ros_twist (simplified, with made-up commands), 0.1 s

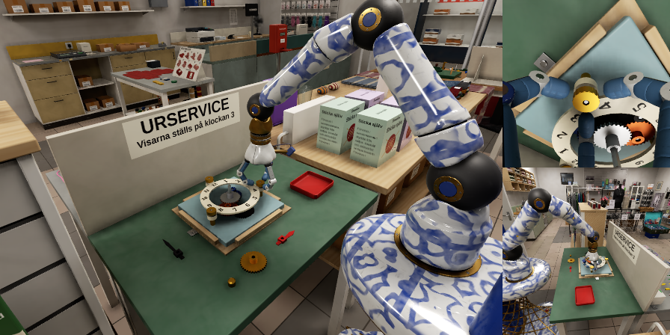R 531 51 65, 0 1 -100, -29 96 1, 38, tips 0 -27 132, 23 14 132, -24 14 132. Base. Camera 11 580 549, 63 -60 -49, -70 -72 -2

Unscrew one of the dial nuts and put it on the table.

twist: {linear: {x: 0.000, y: 0.000, z: 0.000}, angular: {x: -0.02, y: 0.03, z: -2.08}}
gripper: {position: 0.039}
thumb: {thumb_x: 0.000, thumb_y: 0.000, thumb_z: 0.000}
index: {index_x: 0.000, index_y: 0.000, index_z: 0.000}
middle: {middle_x: 0.000, middle_y: 0.000, middle_z: 0.000}
cmd_vel: {linear: {x: 0.000, y: 0.000}, angular: {z: 0.00}}
